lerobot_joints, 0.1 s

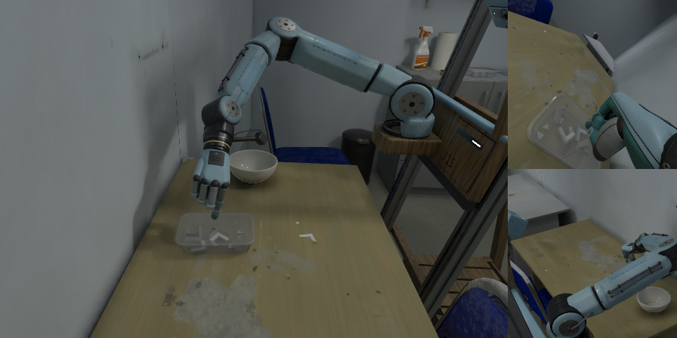R joints 17 68 68 98 -35 21 -55, 771 342 80, 14 24 -96, -14 97 22, 0, tips 21 44 81, 18 48 125, 6 43 75, -10 40 66, -22 39 60. Torso joints 536. Camera 661 989 524, 3 -89 -45, -100 -5 2
{"j1.pos": 16.8, "j2.pos": 67.9, "j3.pos": 68.4, "j4.pos": 98.1, "j5.pos": -35.5, "j6.pos": 20.9, "j7.pos": -54.7, "grip.pos": 0, "thumb_x.pos": 21.4, "thumb_y.pos": 44.5, "thumb_z.pos": 80.6, "index_x.pos": 17.5, "index_y.pos": 47.9, "index_z.pos": 124.6, "middle_x.pos": 5.8, "middle_y.pos": 43.5, "middle_z.pos": 74.7, "ring_x.pos": -9.9, "ring_y.pos": 40.0, "ring_z.pos": 66.0, "little_x.pos": -22.1, "little_y.pos": 38.9, "little_z.pos": 59.9, "t1.pos": 535.6}

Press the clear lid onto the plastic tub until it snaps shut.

{"j1.pos": 18.4, "j2.pos": 77.7, "j3.pos": 74.4, "j4.pos": 91.4, "j5.pos": -30.5, "j6.pos": 32.2, "j7.pos": -58.6, "grip.pos": 0, "thumb_x.pos": 21.3, "thumb_y.pos": 44.4, "thumb_z.pos": 80.5, "index_x.pos": 17.6, "index_y.pos": 47.6, "index_z.pos": 124.8, "middle_x.pos": 5.8, "middle_y.pos": 44.0, "middle_z.pos": 75.2, "ring_x.pos": -10.0, "ring_y.pos": 40.1, "ring_z.pos": 66.4, "little_x.pos": -22.2, "little_y.pos": 39.1, "little_z.pos": 59.9, "t1.pos": 535.6}
